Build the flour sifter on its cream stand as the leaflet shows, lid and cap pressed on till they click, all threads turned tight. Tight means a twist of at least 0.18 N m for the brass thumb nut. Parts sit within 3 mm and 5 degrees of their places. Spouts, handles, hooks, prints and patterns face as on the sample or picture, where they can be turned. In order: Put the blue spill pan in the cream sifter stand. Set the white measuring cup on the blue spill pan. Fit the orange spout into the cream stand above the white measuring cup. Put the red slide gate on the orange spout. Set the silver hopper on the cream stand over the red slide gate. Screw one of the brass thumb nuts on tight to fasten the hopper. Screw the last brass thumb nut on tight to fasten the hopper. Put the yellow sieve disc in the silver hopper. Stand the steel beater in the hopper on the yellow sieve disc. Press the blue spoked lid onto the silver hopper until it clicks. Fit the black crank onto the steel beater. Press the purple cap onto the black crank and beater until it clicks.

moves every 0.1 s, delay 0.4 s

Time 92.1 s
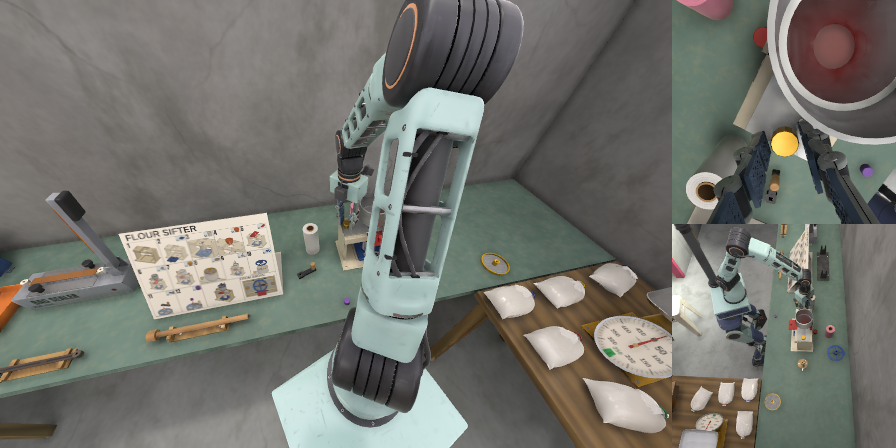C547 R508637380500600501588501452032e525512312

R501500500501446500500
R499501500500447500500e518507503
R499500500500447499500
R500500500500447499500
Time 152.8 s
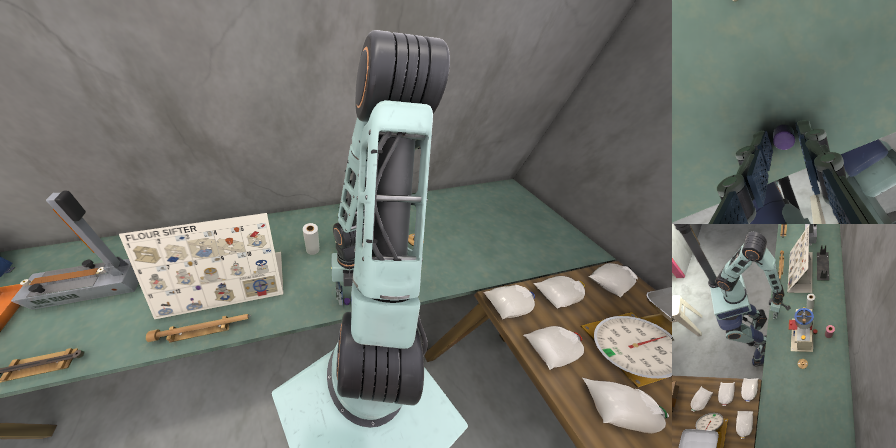C547 R508676330501599485600500502021e517520325

R500493500
R501484502
R502469506
R504458512
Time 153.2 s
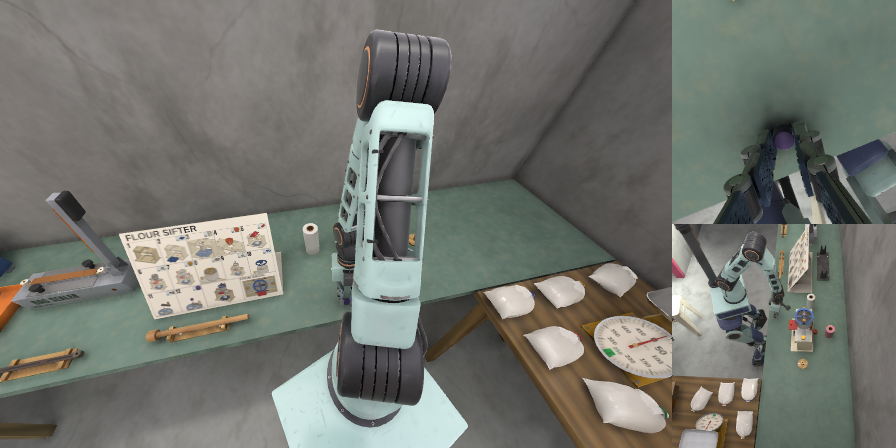C547 R508676330501599485600500502019e517520325

R508450521
R510447529
R511446533
R511446533
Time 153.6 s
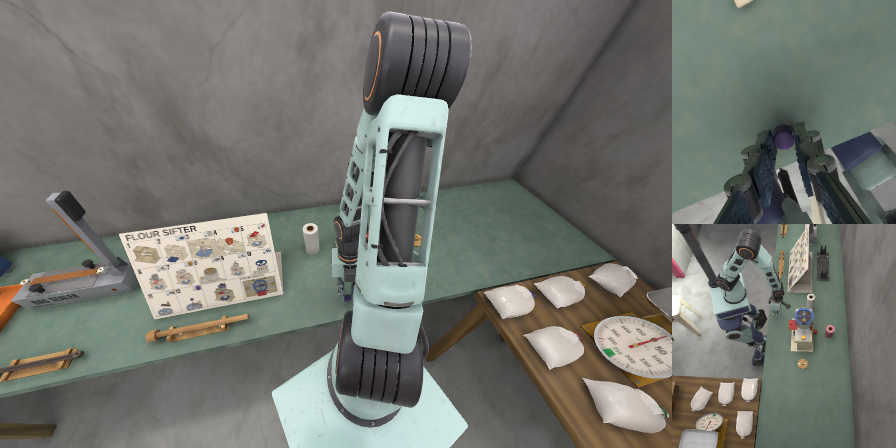C547 R508668331501599485600500502019e519515318

R511447533
R512447534
R514447535
R515448536e506501501
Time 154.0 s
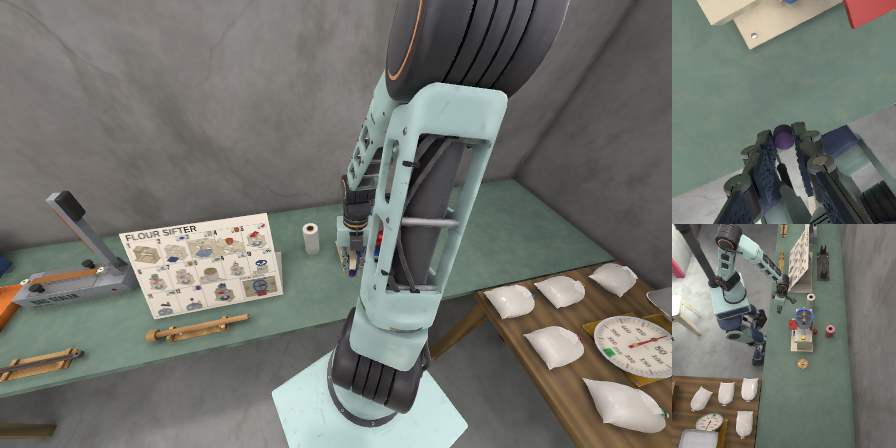C547 R512646342500599485600500502019e521506300

R517450537
R518452537
R518453538
R518457537
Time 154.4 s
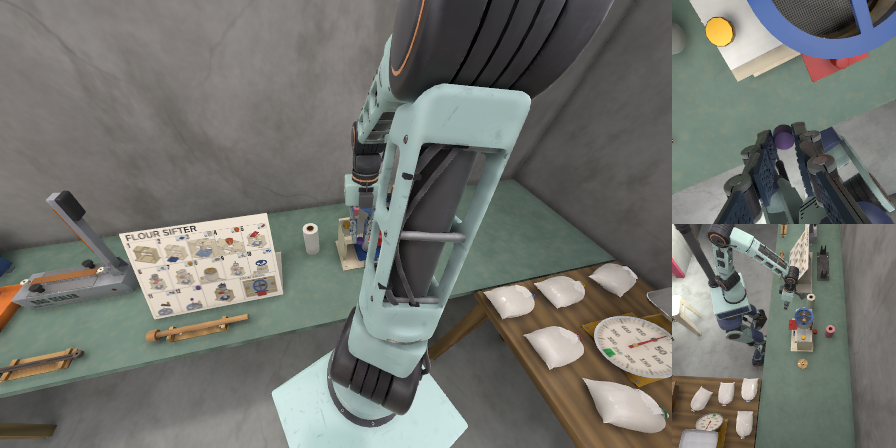C547 R518623357500599485600500502019e520504294

R517469533
R514485527
R510504520
R507519513
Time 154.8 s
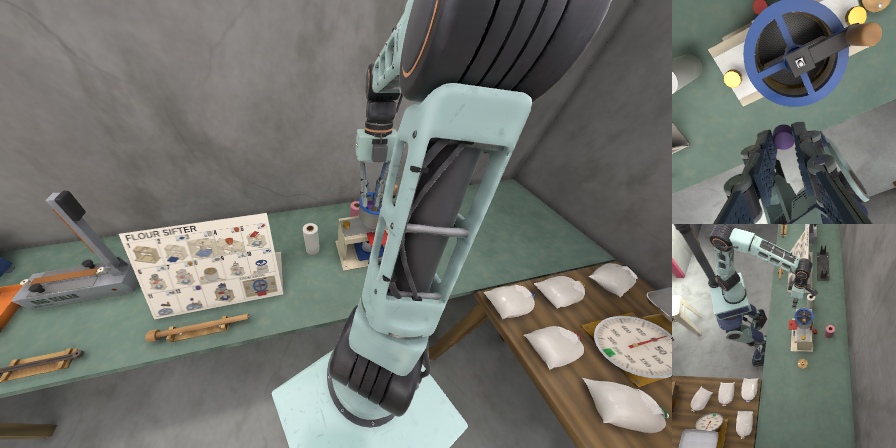C547 R525601372500599485600500502019e524506299

R504523507
R502518503
R500510500
R500504500
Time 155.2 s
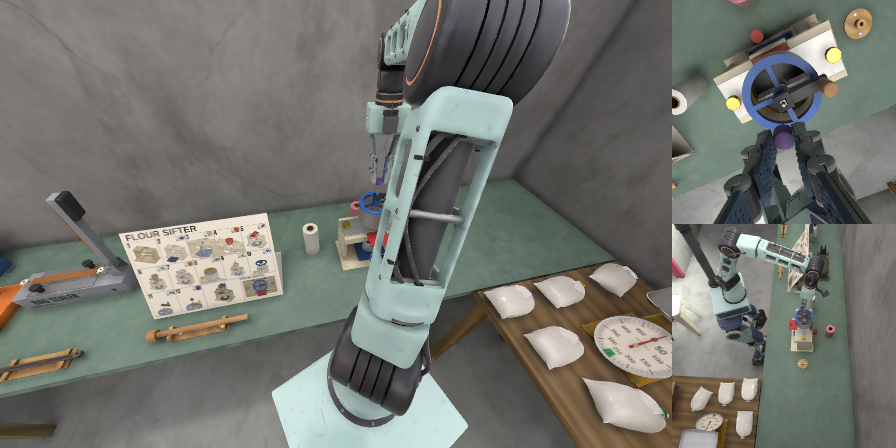C547 R531594384500599484600500502019e527510308

hold
hold
R500503500
R499506501
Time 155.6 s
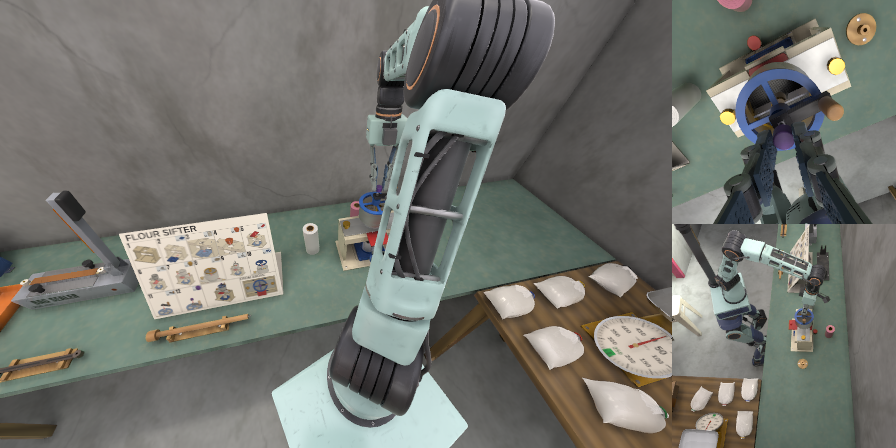C547 R532601385501599485600500502019e528512311

R499507501
R500507500
R500506499
R500506500
hold
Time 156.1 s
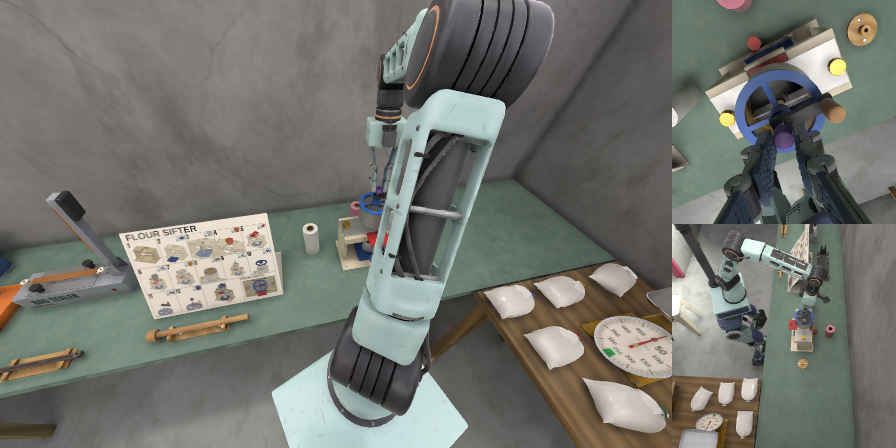C547 R532603386501599485600500502019e528512311

hold
hold
R500501500500500500510
R500501500500500500507
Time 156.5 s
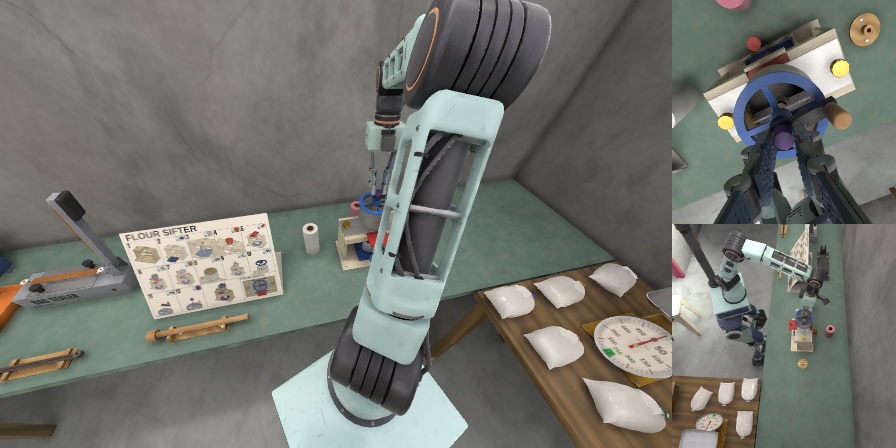C547 R532606386501599485600500502019e529513312

hold
hold
R500499500501500500500
R500498500503500500500
R500496499506500500500
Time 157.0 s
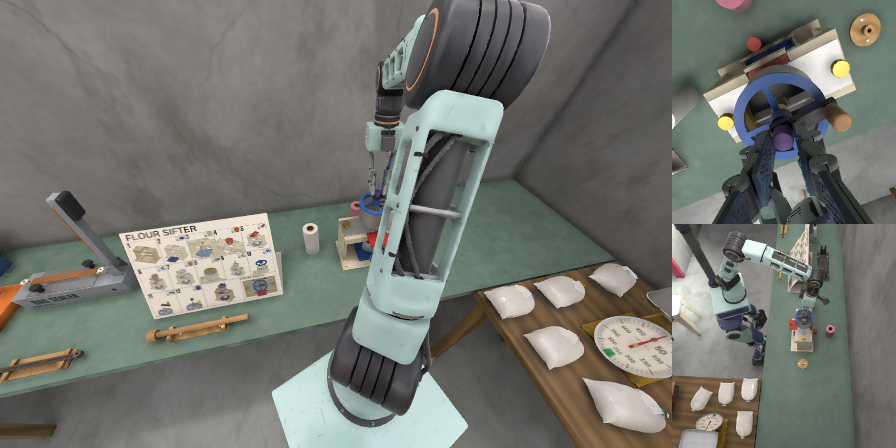C547 R532606386501599485600500502026e529513312

R500494498509500500500
R500493498509500501500
R500494499507500501500
R501497500504500500500
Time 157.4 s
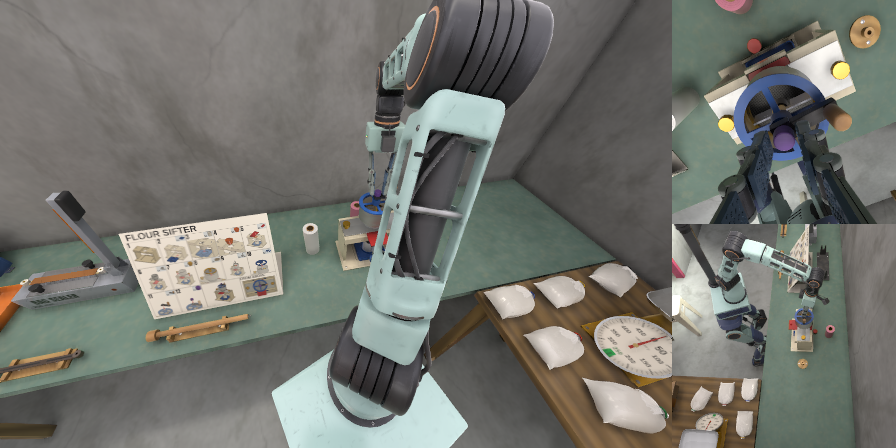C547 R532605386501599487600500502026e528512310

hold
R500500500
R500500500500500500474
hold
